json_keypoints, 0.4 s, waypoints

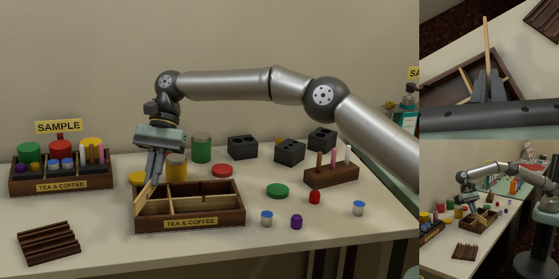R 606 -371 920, 30 55 -78, 88 -48 0, 5. Camera 745 754 1573, -21 -87 -44, -97 23 2
{"arm": {"points": [570.0, -437.3, 1013.2, 595.1, -365.2, 919.7, 617.4, -377.3, 919.8]}}

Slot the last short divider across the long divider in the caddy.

{"arm": {"points": [481.9, -480.6, 1005.7, 479.6, -404.3, 912.5, 499.6, -406.2, 912.6]}}
